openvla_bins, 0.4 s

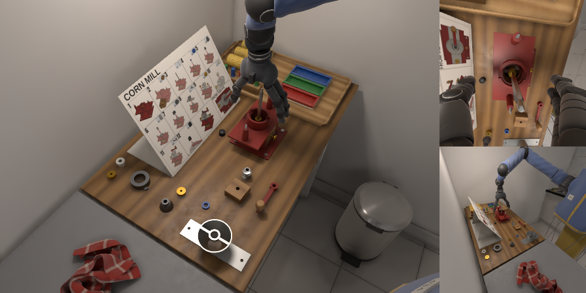R 120 -127 1048, 7 65 76, 86 35 -38, 152, tips 0 -88 178, 15 86 179, -15 86 180. Base. Camera 873, 0 -64 -77

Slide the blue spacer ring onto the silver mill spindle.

127 126 125 128 128 128 248 128 135 128 128 120 128 128 121 127 128 128 128
